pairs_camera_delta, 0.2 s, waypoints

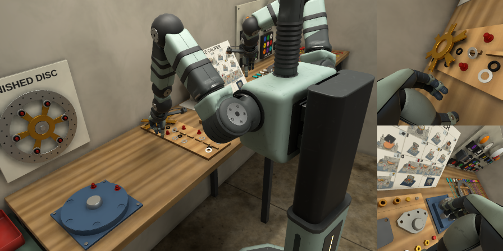R 269 -249 1313, 7 87 48, 23 -49 84, 81, tips 13 -10 103, 18 89 104, 3 90 105, -11 90 102. L -118 32 1181, 5 88 48, 46 40 -79, 30, tips 13 -18 104, 20 -60 105, 5 -61 105, -8 -34 55. Base. Camera 1511, -8 -87 -49

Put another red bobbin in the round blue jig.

R: position x=+0 y=+0 z=+0 rotation rx=-0.1 ry=+0.0 rz=+0.0 | L: position x=+30 y=-22 z=+34 rotation rx=+0.4 ry=+5.4 rz=+2.5 thumb thumb_x=+0 thumb_y=+0 thumb_z=+0 index index_x=+0 index_y=+0 index_z=+0 middle middle_x=+0 middle_y=+0 middle_z=+0 ring ring_x=+0 ring_y=+0 ring_z=+0 | base forward=+0 left=+0 turn_left=+0.0
